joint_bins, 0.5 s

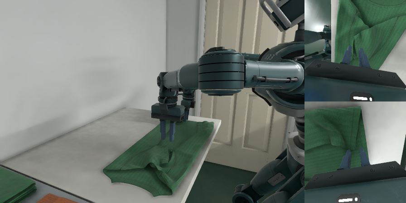R joints 99 36 -124 92 -88 58 -126, 505 -201 829, 8 0 -100, 1 -100 0, 25. L joints 101 58 -109 110 -88 79 -39, 428 268 915, 0 0 -100, 100 1 0, 22. Torso joints 376. Base. Camera 166 914 1226, 44 -87 -24, -89 -45 -1

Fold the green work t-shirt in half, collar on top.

141 131 132 143 139 144 146 58 128 128 128 128 128 128 128 51 128 128 128 128
